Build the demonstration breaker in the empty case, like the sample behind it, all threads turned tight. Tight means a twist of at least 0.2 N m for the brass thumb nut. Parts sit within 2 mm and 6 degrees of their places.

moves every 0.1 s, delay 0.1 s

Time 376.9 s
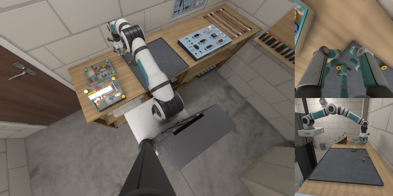C569 R436688441500600500597500523034t500475646i523492646m515520646r485520647l476493646e483587358

R505499504
hold
hold
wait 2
B500497500
B500488500
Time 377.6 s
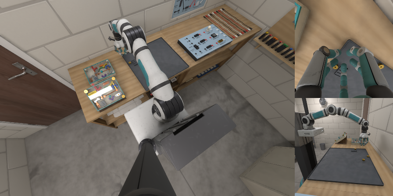C569 R437688443500600500597500523034t500475646i523492646m515520646r485520647l476493646e484588359

B500474500
B501460500
B501449500
B501443500
B500440500
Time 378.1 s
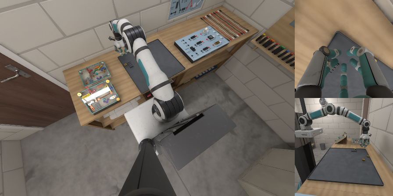C569 R438688443500600500597500523034t500475646i523492646m515520646r485520647l476493646e487588361

B500442499
B500448499
B501457500
B501468500
B500482500
